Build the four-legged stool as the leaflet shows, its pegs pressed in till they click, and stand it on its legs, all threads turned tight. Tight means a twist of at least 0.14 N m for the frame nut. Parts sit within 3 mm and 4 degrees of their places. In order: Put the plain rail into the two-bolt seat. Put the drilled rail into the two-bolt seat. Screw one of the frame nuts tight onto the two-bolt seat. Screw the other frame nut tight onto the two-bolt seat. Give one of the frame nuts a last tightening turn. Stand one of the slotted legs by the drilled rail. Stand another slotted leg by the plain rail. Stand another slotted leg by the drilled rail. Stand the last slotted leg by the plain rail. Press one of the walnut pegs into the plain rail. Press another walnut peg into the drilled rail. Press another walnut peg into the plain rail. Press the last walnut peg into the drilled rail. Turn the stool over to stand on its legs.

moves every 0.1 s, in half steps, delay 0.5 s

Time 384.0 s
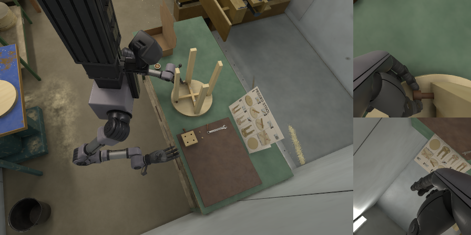C566 R504792325554417515582556515096t515488623i526605624m505606625r484606622l460602603e378804323 L527874500568566468540430441008t515469624i522437626m505455565r488457557l472460552e423819495

L481476532501506499500t500511500i501489500l500501502
L494484531503520494500t500512500i501489500r500500502
L507498524503536492500t500512500i501489500r500500501
L518506519504544490500t500512500i501489500
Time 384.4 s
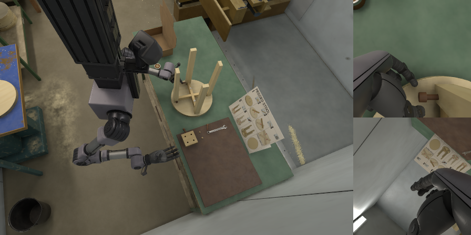C566 R504792325554417515582556515096t515488623i526605624m505606625r484606622l460602603e378804323 L524871501568566468541430441023t515480625i523426626m505457571r489459563l473461557e420816499

L522510514506546486500t500511500i501489500
L521512513507546485500i501494500
L520512514507546485500
L520508514507544485500
